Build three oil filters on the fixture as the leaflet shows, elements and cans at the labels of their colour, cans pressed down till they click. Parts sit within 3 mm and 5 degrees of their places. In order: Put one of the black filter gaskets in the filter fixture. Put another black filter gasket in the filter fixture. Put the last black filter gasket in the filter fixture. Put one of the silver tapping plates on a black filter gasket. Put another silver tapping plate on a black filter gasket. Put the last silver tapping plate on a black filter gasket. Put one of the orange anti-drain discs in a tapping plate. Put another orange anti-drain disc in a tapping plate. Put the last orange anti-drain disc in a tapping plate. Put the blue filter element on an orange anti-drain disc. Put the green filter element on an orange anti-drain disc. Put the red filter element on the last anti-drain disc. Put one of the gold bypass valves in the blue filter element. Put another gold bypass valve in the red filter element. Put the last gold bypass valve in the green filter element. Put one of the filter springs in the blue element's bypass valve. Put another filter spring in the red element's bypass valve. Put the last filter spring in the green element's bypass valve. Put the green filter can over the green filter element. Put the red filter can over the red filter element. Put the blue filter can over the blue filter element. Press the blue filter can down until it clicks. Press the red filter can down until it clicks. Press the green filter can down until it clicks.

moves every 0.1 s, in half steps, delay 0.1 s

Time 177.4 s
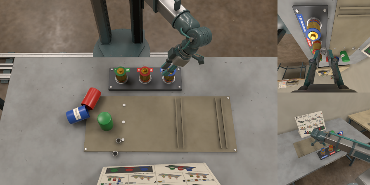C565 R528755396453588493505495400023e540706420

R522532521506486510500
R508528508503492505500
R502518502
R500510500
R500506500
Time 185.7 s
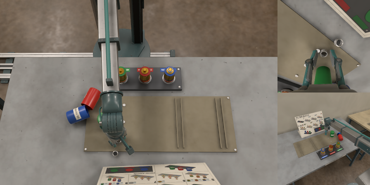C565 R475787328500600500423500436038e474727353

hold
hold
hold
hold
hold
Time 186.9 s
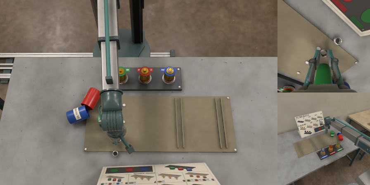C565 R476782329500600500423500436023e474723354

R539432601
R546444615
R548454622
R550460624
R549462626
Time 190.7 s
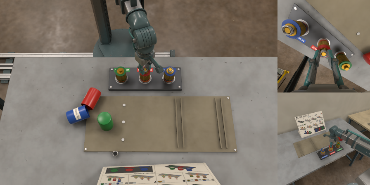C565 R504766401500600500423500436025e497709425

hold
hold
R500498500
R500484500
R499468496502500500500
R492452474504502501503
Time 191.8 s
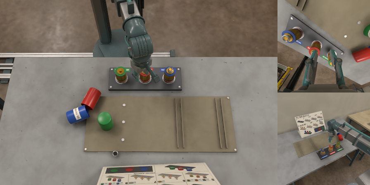C565 R500757387499600507421503439038e495701410

R459522374513506505500
R459522374513506505500
R461522374513506505500
R461524374513506505500
R461524374513506505500
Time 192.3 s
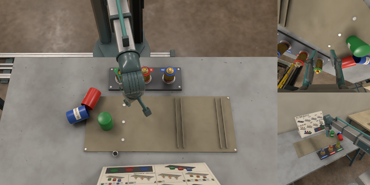C565 R491761360496598517418507443038e490705378

R459524374513506505500
R459522374513506505500
R461524374513506505500
R461524374511506505500
R461526374511506505500
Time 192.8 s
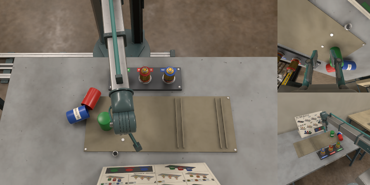C565 R483766333494596527415509448038e484710346

R460532378511506505500
R460540388513506507500
R467550419511504507500
R476552452507504504500
R486544482503502503500
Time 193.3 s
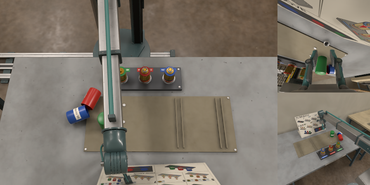C565 R475774310491593536413511452038e478719316

R492530498
R497520503
R499510504500500500500
R500506502
R500502502
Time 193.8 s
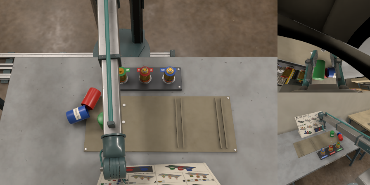C565 R473780310491592537413510453038e477725313

hold
hold
R498502502500506500500
R495504505498512500500
R492510508496520501500
R491514512494528501500
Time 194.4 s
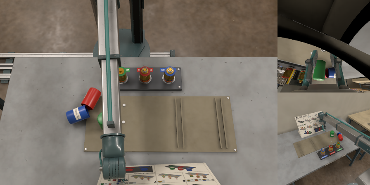C565 R473780310492592537411510455038e476726314

R495522513494536501500
R497526512492540500500
R500524508494536499500
R500520508496528499500
R501520506498518500500
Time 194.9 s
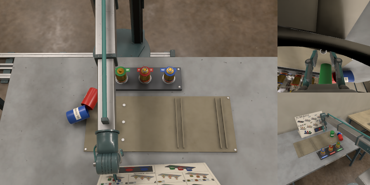C565 R472784313500594534403508477038e471728318

R501520506
R501516504
R499510504
R500504502
hold
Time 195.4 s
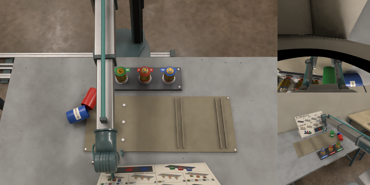C565 R472788314503594533401508485038e469732320

R500500500500500500479
hold
hold
hold
hold
hold
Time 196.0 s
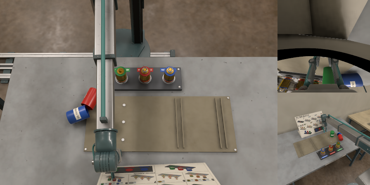C565 R472788314503594533401509485023e469732320

hold
R500500500500500500494
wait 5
R500484500
R500462502
R501428513498500500500
R504406528496500501500
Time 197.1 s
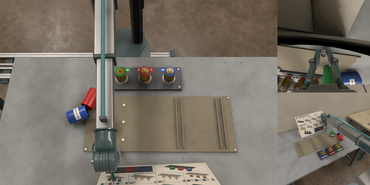C565 R472785314503594533401508485023e469730320

R508396557494500501500
R510402582491500502500
R512420609489500502500
R513440624487500501500
R515456633487500501500
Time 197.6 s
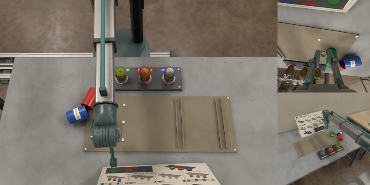C565 R474765329502596527401507485023e471711335

R514466636485500501500
R512470638485500503500
R509472640485500503500
R506476639485500501500
R505478641487500501500
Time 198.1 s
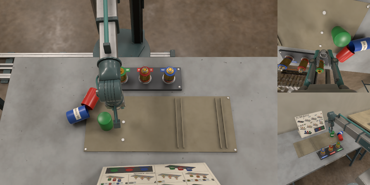C565 R476758358501599516401503484023e474703370

R503480640485500501500
R503482642485500501500
R501492642485500501500
R500502635487500501500
R499520615490500500500
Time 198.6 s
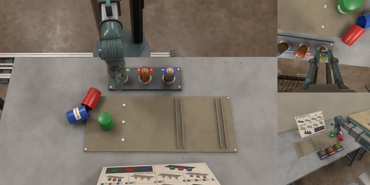C565 R477754388500600505401501484023e475699406

R499536586492500500500
R501540549
R501534523
R501522506
R500514500
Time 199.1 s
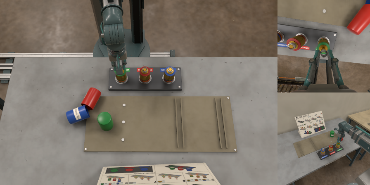C565 R477761402500600500401500484023e474704426

hold
R500504500
hold
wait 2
R500502500
R502504502
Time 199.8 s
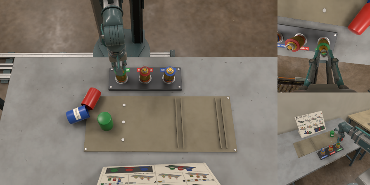C565 R477762402500600500401500484023e474706426

R502508502
R502510502
R500512500
R500512500
R500512500
